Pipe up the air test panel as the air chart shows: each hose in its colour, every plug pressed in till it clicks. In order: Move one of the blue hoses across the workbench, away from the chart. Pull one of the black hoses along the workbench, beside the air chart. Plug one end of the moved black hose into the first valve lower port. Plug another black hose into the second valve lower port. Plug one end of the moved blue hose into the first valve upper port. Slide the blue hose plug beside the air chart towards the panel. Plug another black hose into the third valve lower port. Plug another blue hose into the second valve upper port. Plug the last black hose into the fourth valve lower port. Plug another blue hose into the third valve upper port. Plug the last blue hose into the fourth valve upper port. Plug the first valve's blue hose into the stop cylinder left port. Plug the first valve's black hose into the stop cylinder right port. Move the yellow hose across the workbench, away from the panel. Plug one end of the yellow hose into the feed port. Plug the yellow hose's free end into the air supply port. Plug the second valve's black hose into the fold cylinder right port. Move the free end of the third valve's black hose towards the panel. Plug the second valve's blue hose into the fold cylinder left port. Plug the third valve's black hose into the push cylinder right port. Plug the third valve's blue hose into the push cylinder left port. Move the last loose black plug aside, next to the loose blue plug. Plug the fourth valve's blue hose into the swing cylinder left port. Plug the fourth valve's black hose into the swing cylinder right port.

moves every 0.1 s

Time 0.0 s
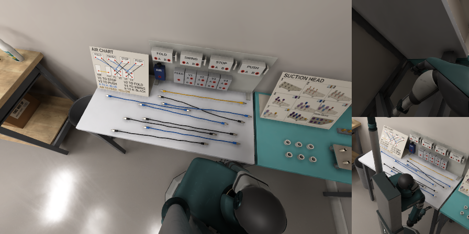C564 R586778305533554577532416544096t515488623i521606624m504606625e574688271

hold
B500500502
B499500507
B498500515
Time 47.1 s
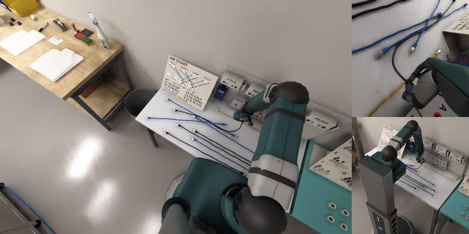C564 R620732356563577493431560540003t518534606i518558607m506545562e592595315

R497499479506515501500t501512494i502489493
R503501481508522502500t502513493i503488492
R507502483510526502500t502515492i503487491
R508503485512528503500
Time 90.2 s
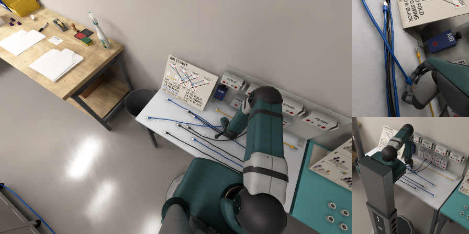C564 R592748354530595503491500600005t518532607i518561608m506543574e581609320

R499500500502486488500t500498500i500503499
R500501500501492492500t500497500
R500502500
R500503500
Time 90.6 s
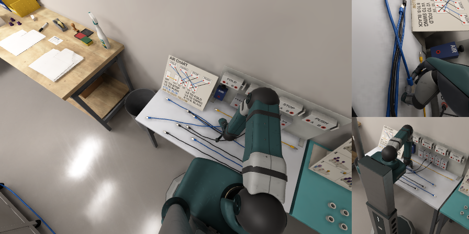C564 R592748354543590511475500597009t518530606i518564607m506543574e580611321

R500503500t500505500i500496501
R500503500500500500500t500505500i500496501
Ri500496501
R500502499t500500499i500499499
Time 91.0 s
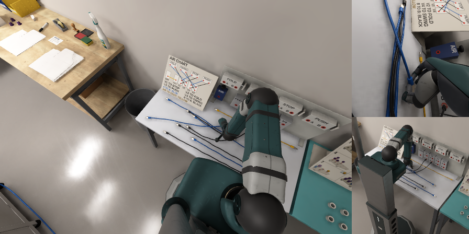C564 R592748354543590511475500597004t517533606i518561607m506543574e580611321

Rt501505497i501494497m500500497
Rt502511494i502489494
Rt502513493i502488494m500500497
Rt502513494i502488495m500500497
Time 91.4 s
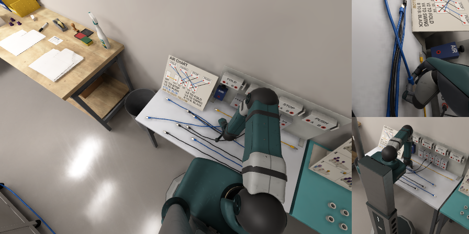C564 R592748354542590511475500597002t518535605i518559606m506543571e580611321

Rm500500497
R501500499500499499500m500500497
R501501499502495494500m500500497
R500502499504490489500
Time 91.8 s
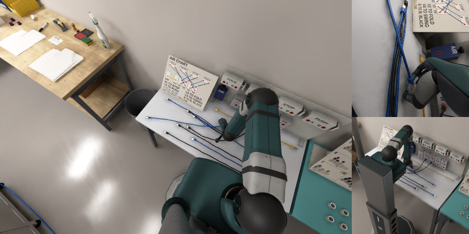C564 R592748354545588513472500596001t518535605i518559606m506543568e580612321

R499502499505488486500t501511495i502489495m500500497
R500502500505489486500t501512494i502488494m500500497
R500502500503493491500
R501500500m500501498
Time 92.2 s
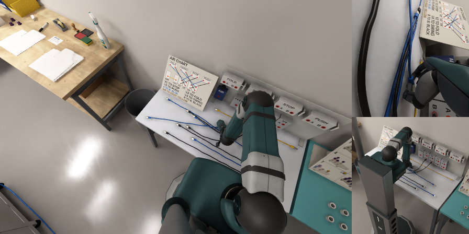C564 R593748354556578526458500591001t518535605i518559606m506544564e579616321

R502495500
R503489500
R505480500500501500500t501508496i502491496m500501499
R508473500500501499500t501504498i501495498
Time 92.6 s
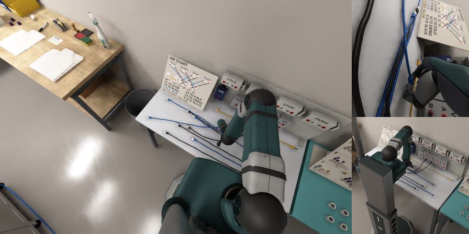C564 R593744354557578526458500591002t518535605i518559607m506545563e580611321

R511469500496499497500
R515468500492497495500t500504498
R519471500485493492500t500506497
R522476500480488490500
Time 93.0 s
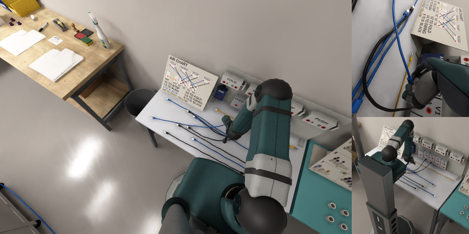C564 R599730354562576520454514588003t518534606i518559607m506545562e582596319

R523479501477485490500
R524480501477484491500t500507497i501493497
R525479500476483493500t501509496i502492496
R526479500476481495500t501510495i502490495
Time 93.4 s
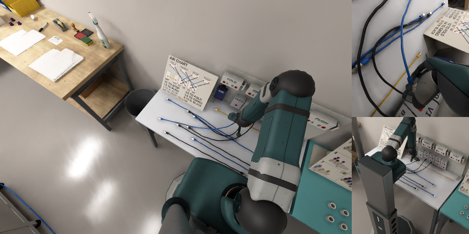C564 R609722354568573511440546565003t518535605i519559607m506545562e586582314

R526483504480483497500t501511494i502489494
R525490508484486498500t501513493i502488493
R522500514490492500500
R519507519495496500500t501512494i502488494
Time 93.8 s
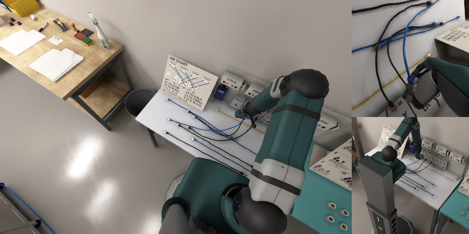C564 R619717357568573508431561539002t518535605i520559607m506545562e589580312

R516511521498499500500t501513494
R513511519i501487493
R509509515500501500500t501512495i502488494
R506506510t501510495i500489494
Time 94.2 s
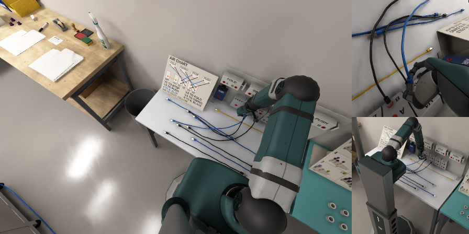C564 R625722365568573507431561538001t517536605i523558607m506545562e591588313

Rt501505498i497494497
R500501501i501494497
hold
hold
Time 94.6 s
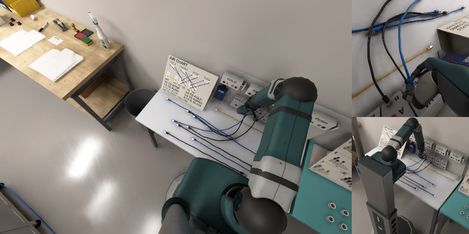C564 R625722366568573507431561538003t518534606i519558607m506545562e592590314

hold
hold
R501500501501499499500
R502500503502498498500
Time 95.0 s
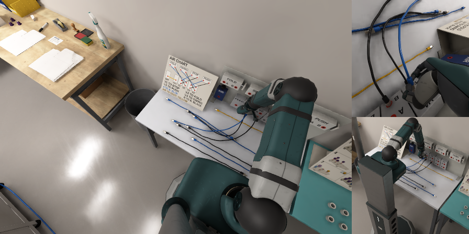C564 R625722366569572508431561538003t518534606i519558607m506545562e592590314

R502500503502497498500
R502500503502497498500
R503500504502497497500
R503500504503496497500
